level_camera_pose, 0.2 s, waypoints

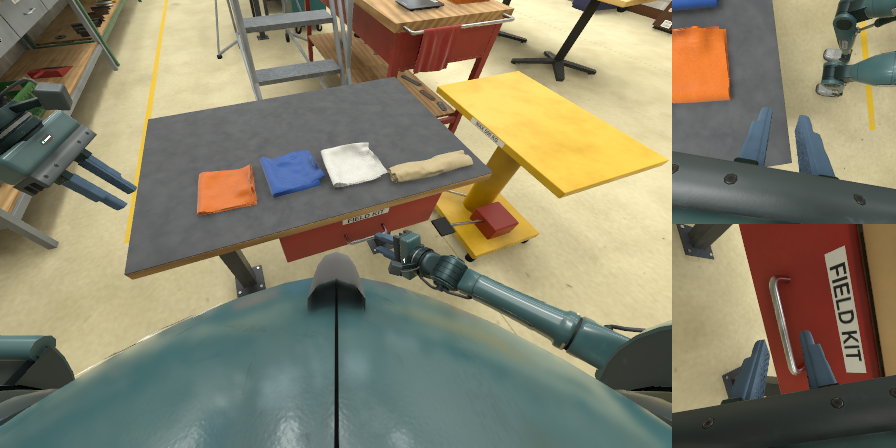R 124 598 363, -56 50 66, -16 -85 50, 33. L -357 309 281, 42 91 0, 1 0 -100, 26. Base. Head 0 54. Camera 1299, 0 81 58, 100 0 0
R531649341444550566484415550033 L411577320542591500501500400026 B500500500 E500500

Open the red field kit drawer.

R529651343445550567484415551033
